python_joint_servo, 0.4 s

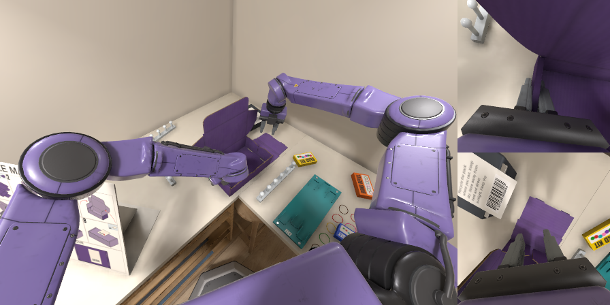R joints 116 51 52 82 81 85 31, 588 -356 95, 10 -1 -100, -53 -85 -4, 40. L joints 112 -13 57 89 61 84 100, 479 -76 27, 49 22 -84, 39 -92 -1, 13. Torso joints 680. Base. Head -18 50. Camera 121 -24 592, 61 -20 -77, -31 -95 0
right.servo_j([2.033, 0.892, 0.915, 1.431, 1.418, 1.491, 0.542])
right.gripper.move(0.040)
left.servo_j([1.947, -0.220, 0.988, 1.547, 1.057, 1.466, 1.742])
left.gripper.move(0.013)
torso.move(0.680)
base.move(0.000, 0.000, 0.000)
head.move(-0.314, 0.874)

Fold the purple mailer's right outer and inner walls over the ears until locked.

right.servo_j([1.961, 0.911, 0.941, 1.209, 1.511, 1.398, -0.220])
left.servo_j([1.944, -0.256, 0.952, 1.537, 1.022, 1.473, 1.772])
left.gripper.move(0.007)
head.move(-0.315, 0.875)
